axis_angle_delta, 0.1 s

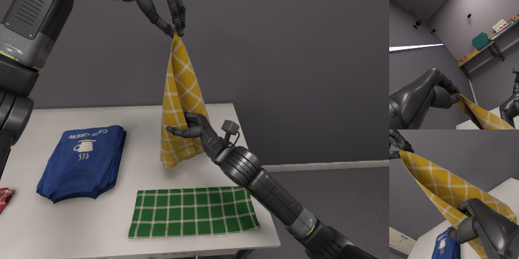R 450 39 1133, 27 95 -12, 96 -28 0, 21, tips 15 29 124, 21 65 125, 4 65 125, -13 63 122, -28 65 110. L 524 12 1356, 3 -50 -87, -5 87 -50, 0, tips 14 -37 125, 20 -51 126, 4 -48 126, -12 -47 122, -27 -49 109. Base. Head -3 45. Camera 74 -4 1484, 71 -4 -71, -5 -100 0

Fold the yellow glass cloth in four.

right position: -0.2 -0.4 -1.6; rotation: -0.13 0.04 0.99 1.8; gripper: 2.2; thumb: 0.0 -0.1 0.0; index: 0.0 0.0 0.1; middle: 0.0 0.0 0.0; ring: 0.0 0.2 0.0; little: 0.0 0.2 0.0
left position: 0.0 0.0 0.0; thumb: 0.4 -2.3 -0.9; index: -0.1 1.2 -0.4; middle: 0.0 0.7 -0.4; ring: 0.0 -0.1 0.0; little: 0.0 0.0 0.0
base: 0.0 0.0 0.0
